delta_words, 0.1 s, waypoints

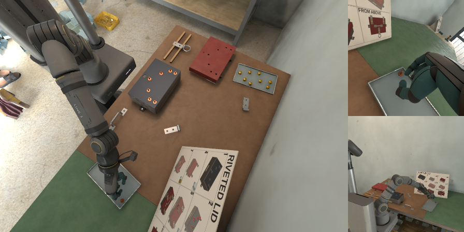R -196 651 -38, 19 97 -17, -27 -11 -96, 6, tips 14 26 90, 15 53 92, 6 36 62. Base. Camera 702, -1 94 35, 100 1 0

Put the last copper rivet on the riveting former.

R left 19 down 24 near 49 tipnear 1 cw 2 tipright 2 open 1t500500501i500500500m500500500 B500500500
